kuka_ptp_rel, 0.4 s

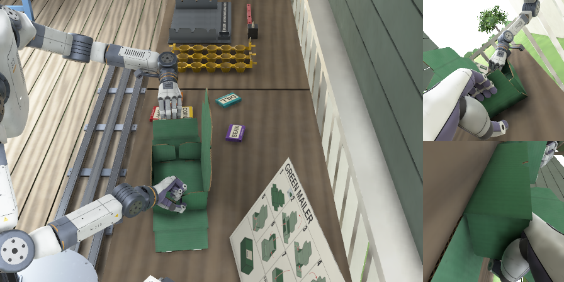R joints 4 43 -30 106 43 -22 -65, 543 -200 26, 78 -10 -62, 20 97 10, 0, tips 12 35 107, 20 48 106, 7 45 62, -11 43 56, -22 42 51. L joints 42 39 -50 71 125 -74 -90, 527 135 90, -6 -53 -84, 9 84 -54, 52, tips 15 -13 125, 21 -80 125, 4 -80 125, -13 -81 122, -27 -83 109. Torso joints 689. Base. Camera 408 -1395 1135, 14 79 -59, 98 -18 -1

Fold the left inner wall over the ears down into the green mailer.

L: PTP_REL {A1 0.83, A2 -3.73, A3 -3.36, A4 4.81, A5 -3.39, A6 7.14, A7 5.61}
L: GRIP(51.8)
